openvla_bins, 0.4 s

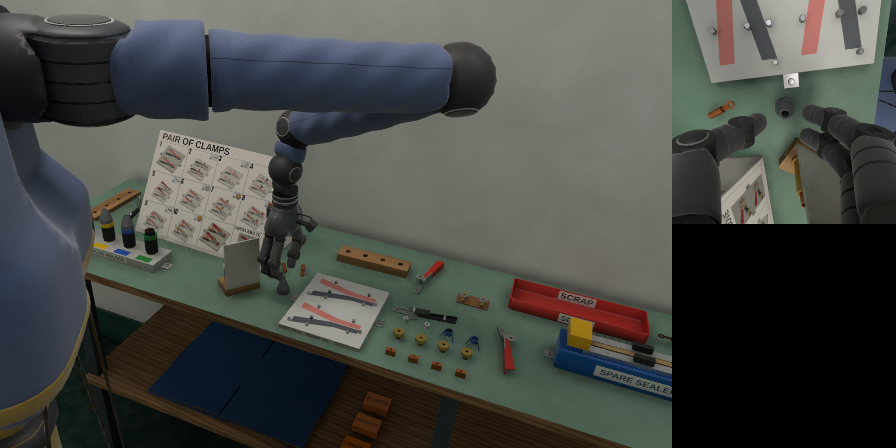R -129 106 1394, -6 87 50, -53 39 -75, 38, tips 0 -31 176, 15 29 178, -15 30 178. Base. Camera 863, 6 -87 -49

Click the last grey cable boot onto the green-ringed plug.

127 155 144 128 128 128 64 128 128 128 128 128 128 128 128 128 128 128 128
